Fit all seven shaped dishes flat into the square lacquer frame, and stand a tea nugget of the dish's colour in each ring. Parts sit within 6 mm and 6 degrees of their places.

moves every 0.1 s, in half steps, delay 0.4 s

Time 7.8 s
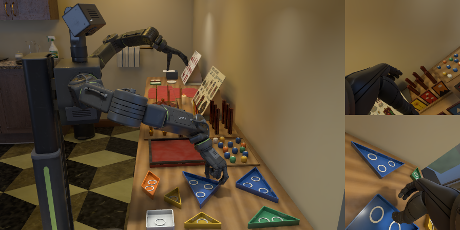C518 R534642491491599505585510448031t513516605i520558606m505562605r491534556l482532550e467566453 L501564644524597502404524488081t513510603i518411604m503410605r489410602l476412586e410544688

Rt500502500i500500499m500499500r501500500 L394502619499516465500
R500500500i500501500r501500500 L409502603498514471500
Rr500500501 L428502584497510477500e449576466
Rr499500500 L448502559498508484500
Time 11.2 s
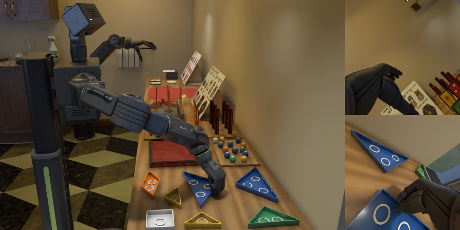C518 R535651491491599505585510448000t513533606i520546606m505546607r491534556l482532550e469570455 L462557689564577493424564508081t513510603i518411604m503410605r489410602l476412586e364588683

R498456502t504531482r500500498l501500498
R497430504500498500500r500500498
R497412506500494500500r500500498l500500498
R498420514500486500500
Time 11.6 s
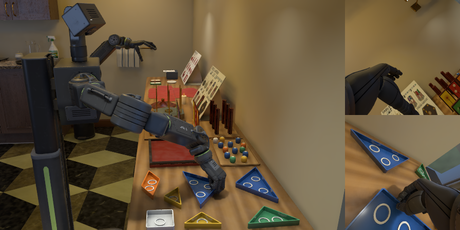C518 R535651491491599505585510448000t513535604i521545605m505545605r491534553l482533548e469570455 L462557689564577493424564508081t513510603i518411604m503410605r489410602l476412586e364588683

R498440524500478502500t505532481r500500498l500500498
R498466538500466502500
R501482549502456502500r500501498l500501498
R498494562501444504500e514488512
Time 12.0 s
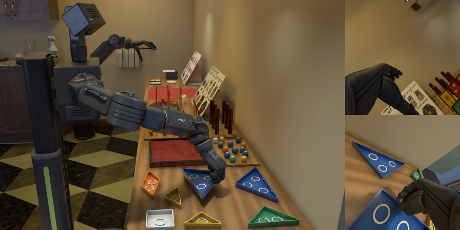C518 R535640492492600505586510449000t513534604i521543604m505544605r491534551l482533546e467567452 L462557689564577493424564508081t513510603i518411604m503410605r489410602l476412586e364588683

R499498573501434504500
R497498585501424504500r500501499l500501499
R498498593501416504500
R497498601499410504500
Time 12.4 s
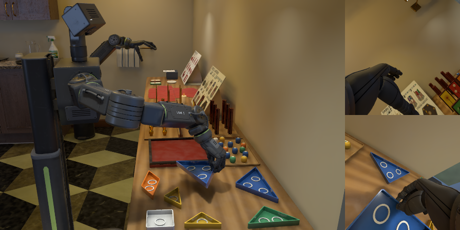C518 R535634498490599503594511468000t513534604i521544604m505544605r492534549l482534544e466566452 L462557689564577493424564508081t513510603i518411604m503410605r489410602l476412586e364588683

R498498603499408504500
R498498603499408504500r500501499
R498498605499408506500e552486557
R496498605499408504500
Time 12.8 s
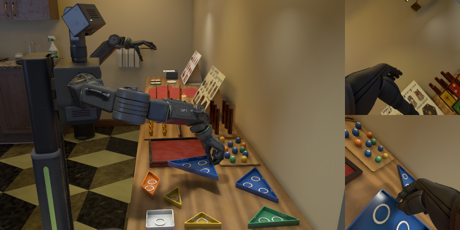C518 R534634513487599497598513512000t513534604i521544604m505544605r492535548l482535543e470564455 L462557689564577493424564508081t513510603i518411604m503410605r489410602l476412586e364588684

R496498605497406504500
R496498605497406504500
R496498605497406504500
R496498605498408502500
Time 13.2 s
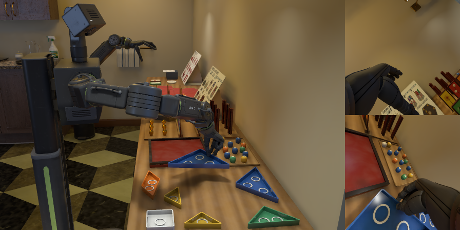C518 R534635530488599489577517561000t513534604i521544604m505544605r492536547l482535543e477563463 L462557689564577493424564508081t513510603i518411604m503410605r489410602l476412586e364588684

R494498602498408502500e547524598
R493498598498412502500i495486493e543522604
R494498590496416499500e536518605
R494498580496426499500
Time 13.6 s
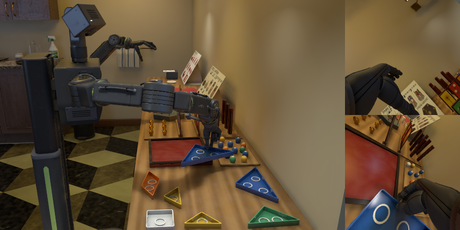C518 R534635548494598481533520592000t513534604i521544604m505544605r492536547l482535542e487564475 L462557689564577493424564508081t513510603i518411604m503410605r489410602l476412586e364589684

R496496568498436498500
R496498552498450498500
R496498540498462498500
R496498528498474498500
